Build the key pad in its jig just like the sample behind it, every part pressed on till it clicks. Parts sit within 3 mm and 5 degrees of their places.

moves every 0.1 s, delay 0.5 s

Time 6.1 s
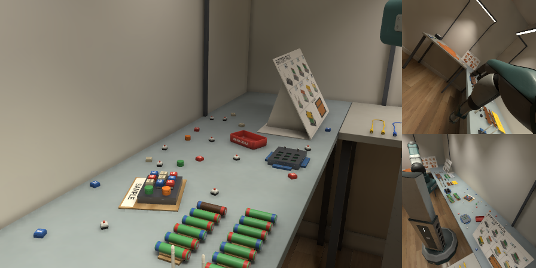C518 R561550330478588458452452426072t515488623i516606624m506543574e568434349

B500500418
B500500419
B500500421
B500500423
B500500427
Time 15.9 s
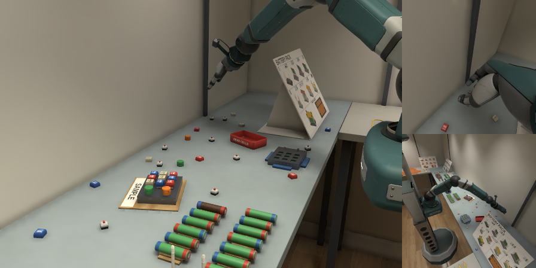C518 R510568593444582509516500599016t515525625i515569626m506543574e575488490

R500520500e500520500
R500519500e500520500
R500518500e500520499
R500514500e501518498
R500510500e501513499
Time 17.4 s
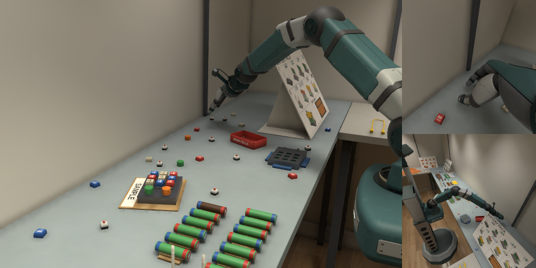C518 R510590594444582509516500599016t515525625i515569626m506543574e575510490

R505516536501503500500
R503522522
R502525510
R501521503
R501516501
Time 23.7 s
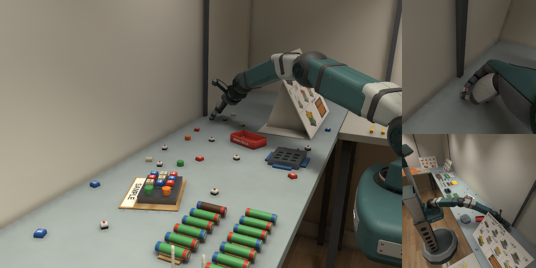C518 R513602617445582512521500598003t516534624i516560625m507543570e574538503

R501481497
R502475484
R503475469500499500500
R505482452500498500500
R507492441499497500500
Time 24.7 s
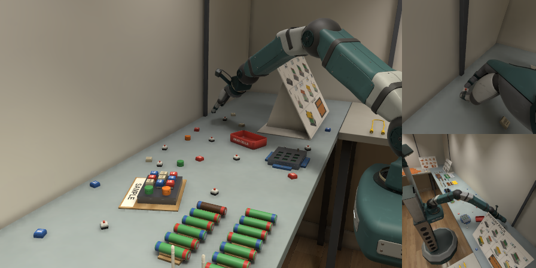C518 R515591594444582511518500598003t516534624i516560625m507543570e577511492

R505501436499495500500
R505500437499495500500
R505501440499494499500
R504506446499494499500
R503511454499495500500
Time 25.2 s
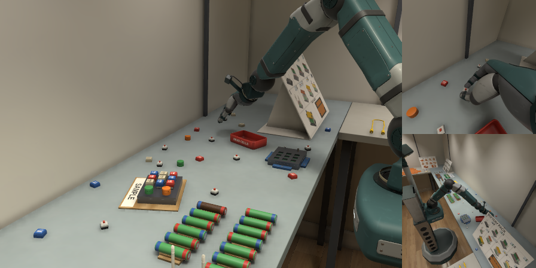C518 R519591563443582507512499599003t516534624i516560625m507543570e581491474

R501518469
R500522482500498500500
R499521492
R499515497
R499508499
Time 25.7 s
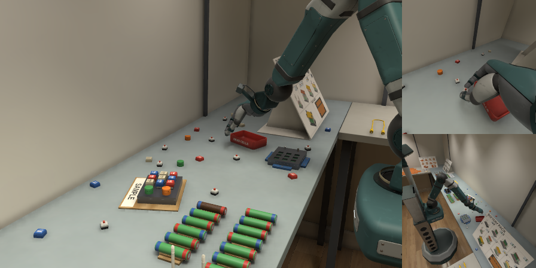C518 R523593533443582502503500600003t516534624i516560625m507543570e586483460

hold
hold
hold
R498500500500495494500i501496499m500500499
R498499501500490487500
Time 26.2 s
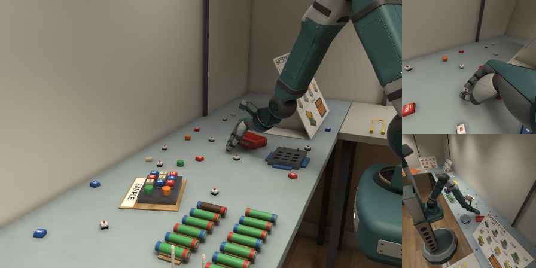C518 R523602528443582501501500600003t516534624i516560625m507543570e582485463

R498499501501488485500m500500499
R498499501502487486500m500500499
R497499500502486487500t500503500
R497499500503486487500
R497499500504486488500
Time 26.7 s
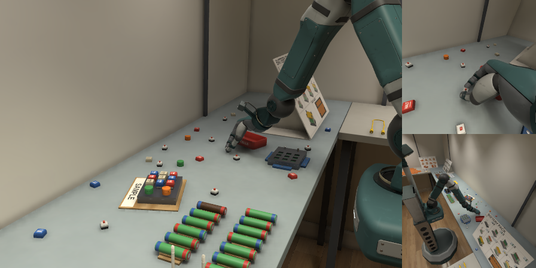C518 R523602528451587497494500600003t516534624i516559625m507543570e582485463

R498500500504486489500
R498500500504485489500
R498500500505485490500
R497500499505485490500
R498500499506485491500
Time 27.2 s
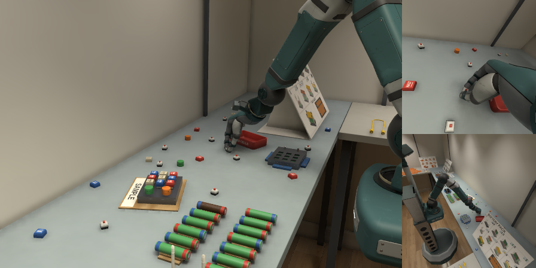C518 R522602528475596492468500595003t516534625i516559625m507543569e582485462

R498500499506484491500
R498501498507484492500
R498501498507485492500
R499500498507485493500
R499501498508485493500
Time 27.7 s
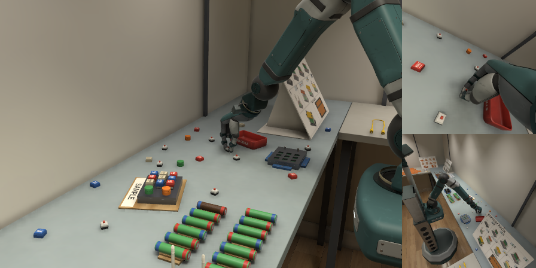C518 R522602528496600497443500582003t516533625i516559625m507543569e581485462

R499501498509485493500
R499501498509485494500
R499501497510485494500
R499501497511485494500
R500501498510487495500i500498499
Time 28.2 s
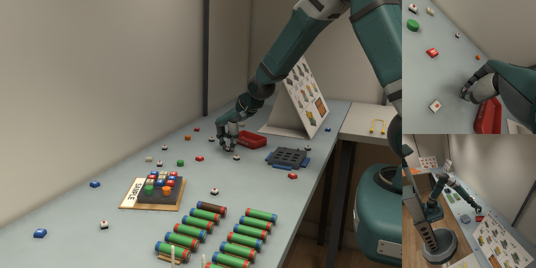C518 R522602528509599512422500562003t516533625i516559625m507543569e580485461

R500501499506492497500t500501500i500499500
Rt500499500i500501500
Rt500497500i500503500
Rt500495500i500505500
hold
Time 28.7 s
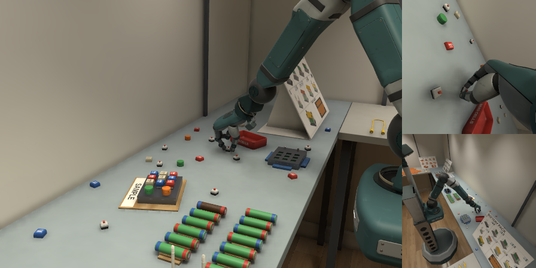C518 R522602528514593534407500538003t515533625i516559625m507543569e580485460

hold
Rt501498500i500502500
Ri500502500
R500500500
Rt501499500
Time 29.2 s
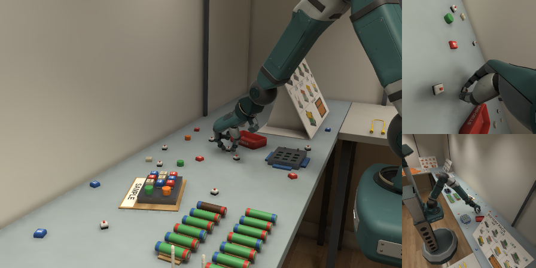C518 R522602528514592535407500537010t515529625i516564625m507543569e580485460

hold
Ri500499500
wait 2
R500489500
R500478503501500500500t500495500i499504500m500500502
R500473516502501500500t499496500
R500474532503502499500t499498500m500500502
R501483547504502499500m499500502
R502493557505502499500m499500502
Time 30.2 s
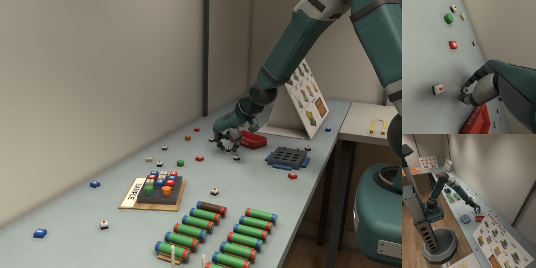C518 R522599528514592535407500537012t516527625i516565625m507543569e581484459

R502499562506502498500m500500502
R503501563507501498500m500500502
R503501561508500498500
R502501561508500497500t500501500
R502501562508500497500
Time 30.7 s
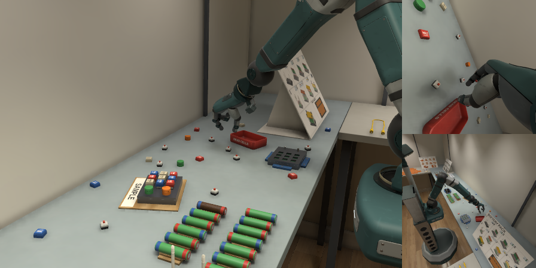C518 R522590547517590540408499540017t515524625i515569625m506543572e582485463

R502501562508500497500
R502501560507500497500
R501503558507500497500
R501507552506500497500
R501512544505500498500
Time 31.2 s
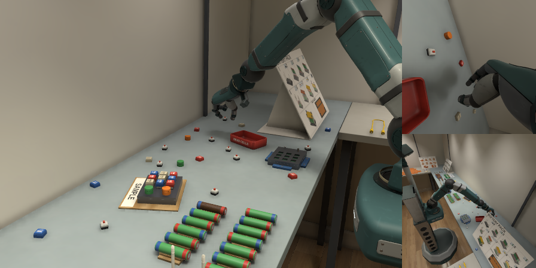C518 R523590580522583551408499540016t515525625i515569625m506543574e577498480

R501519530
R500524516502500499500
R499522506
R500516501
R500509500501500500500
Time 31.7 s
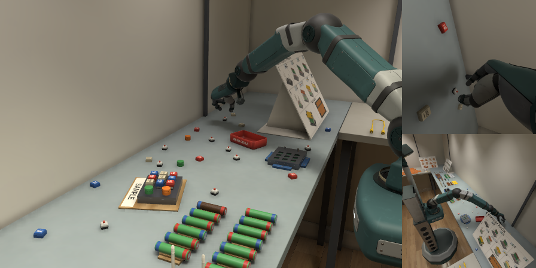C518 R524593609526577558408500540016t515525625i515569625m506543574e575519496

hold
hold
R500500499
hold
Rt500502500
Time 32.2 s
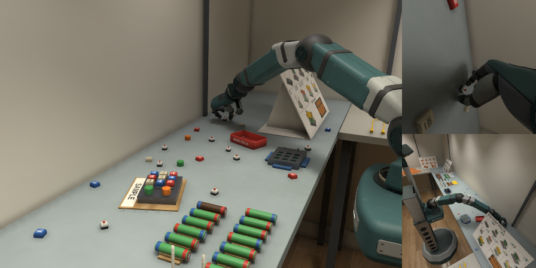C518 R525602614526576560408500540016t515525625i515569625m506543574e574527500

Rt500504499i500498500m500501499
Rt500502500m500501501
Rt500503499m500501500
Rt500504500i500496500m500500501
Rt500504500i501490500
Rt500503500i500495500
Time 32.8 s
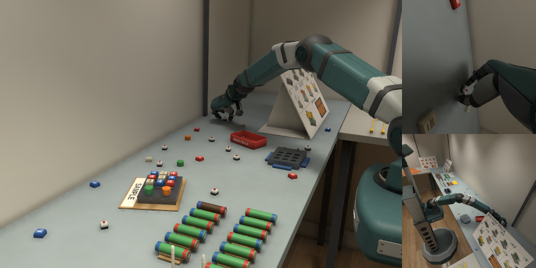C518 R524602614526576560408500540013t515527624i515568625m506543573e574527500

Rt500504500i500495500
Ri500497500
Rt500504500
Rt500501499i500497499m500500499
Rm500500498
Rt500501499m500500497
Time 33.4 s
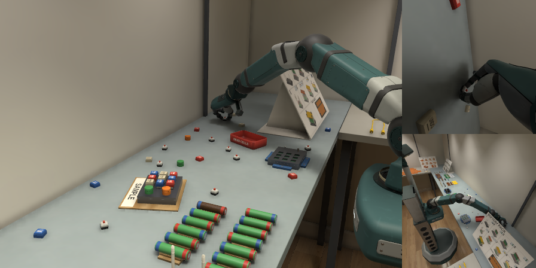C518 R524602614526576560408500540005t515532624i516561625m506544574e574527500

R500501499
hold
R500492500
R500481497500500500500
R503473483500499500500
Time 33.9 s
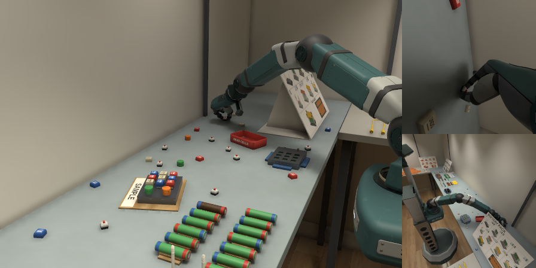C518 R524602614526576560408500540004t515532624i516559625m506544573e574527500

R506473465
R509482449500498500500
R510493439500497500500
R512499435500497500500
R512500434499497500500
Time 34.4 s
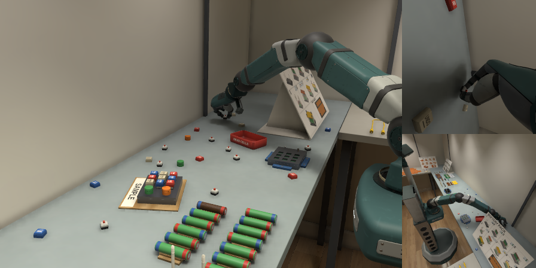C518 R525596611526576560408500539004t515532624i516559625m506544571e575520497

R512500434499496499500
R512500434499496499500
R512501433499496500500
R512501434499495500500
R511501436499495499500
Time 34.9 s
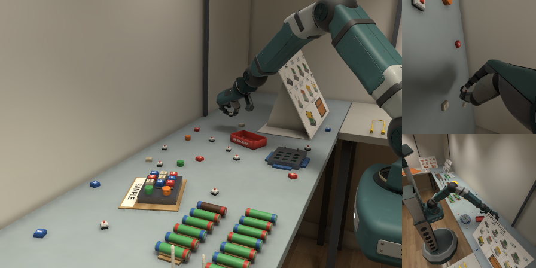C518 R529591582522575562406499535004t515532624i516559625m506544571e580495478

R511502438499494499500
R510505444499495500500
R508510452499495500500
R505518466499496500500
R503523480
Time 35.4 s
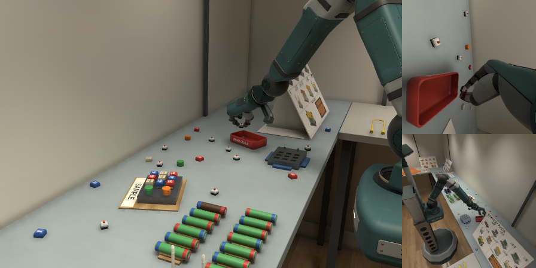C518 R535591547517575564404499527004t515532624i516559625m506544571e587482459

R501522491500499500500
R500517497
R500509499
hold
R499500500
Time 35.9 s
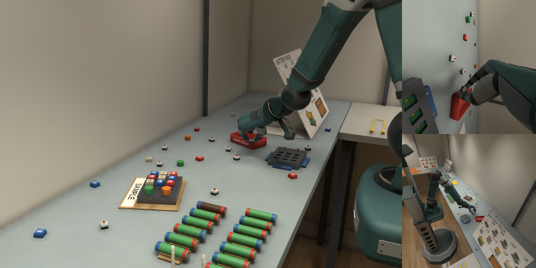C518 R540598522512576564402500518004t515532624i516559625m506544571e589479452

Rt501503500m500500499
R500500501499501500500t501504499
R500499501494504501500i500497499m500500498
R500499502489507502500t501504499
R499499502488509503500
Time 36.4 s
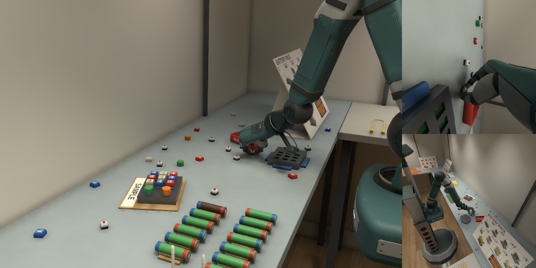C518 R540602521511575565402500518004t515532624i516559625m506544571e586481455

R499499502488510503500m500500499
R500499502488511504500
R500499502489511504500t500503499
R500500502493507502500t500501500i500499500
Rt500499500i500501500
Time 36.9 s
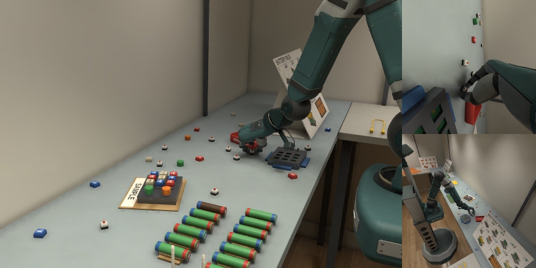C518 R539602521514582556403500525003t516533624i516559625m506544569e587480454

Rt500497500i499503500
Rt500496500i499504500
R500500500
Rt501500500i500503500
hold
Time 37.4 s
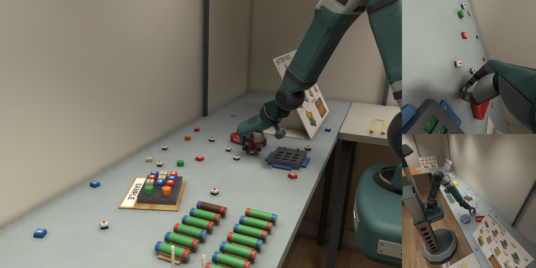C518 R539602521517591538408500540004t515533624i516559625m506544569e588480454

Rt500501500i500501500
Rm500500501
R500499500
hold
Ri500501500m500500502
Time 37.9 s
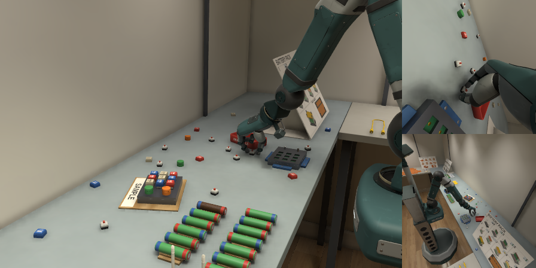C518 R539602521517591538408500540008t516530624i516563625m506544569e588480454

Rt500499500
Ri500501500m500499503
R500498500m500500502
R499489501501500500500m500500502
R496479504502499500500t500494500i500506500m500500502
R487475513505496499500t500493500i500507500
R477477524508493498500
R472485535511492498500
